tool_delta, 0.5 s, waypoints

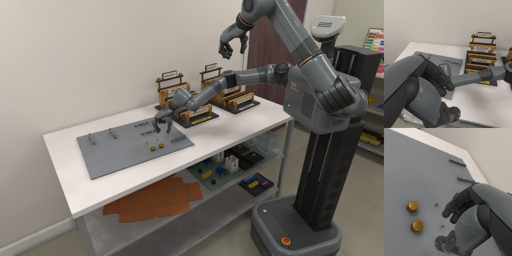R -168 635 1141, -3 100 1, -98 -3 19, 34, tips 17 22 123, 26 72 125, 6 72 124, -13 40 67. L 162 206 981, 29 85 44, 90 -10 -41, 29, tips 17 -24 123, 26 -70 125, 6 -70 124, -15 -70 121. Base. Camera 728, -1 48 88, 100 3 0

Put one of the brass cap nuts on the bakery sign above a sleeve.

R536506538500500497501t500500500i500500500m500499500r500500500 L500500500500500500499t500500500i500501500r500500500 B500500500
